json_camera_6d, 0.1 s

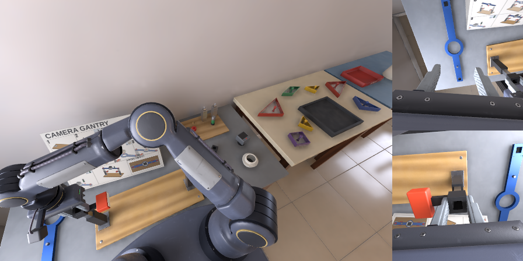R -376 256 511, 0 63 78, -90 33 -27, 31. L -591 138 448, 0 63 78, 99 -11 9, 62. Base. Camera 759, 0 -63 -78
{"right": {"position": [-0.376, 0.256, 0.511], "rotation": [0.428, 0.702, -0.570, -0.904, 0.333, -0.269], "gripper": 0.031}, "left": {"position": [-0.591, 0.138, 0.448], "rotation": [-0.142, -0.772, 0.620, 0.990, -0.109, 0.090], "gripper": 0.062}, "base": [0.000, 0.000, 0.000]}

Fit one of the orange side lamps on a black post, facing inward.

{"right": {"position": [-0.376, 0.259, 0.516], "rotation": [0.428, 0.702, -0.569, -0.904, 0.333, -0.269], "gripper": 0.000}, "left": {"position": [-0.591, 0.138, 0.448], "rotation": [-0.142, -0.772, 0.620, 0.990, -0.109, 0.091], "gripper": 0.062}, "base": [0.000, 0.000, 0.000]}
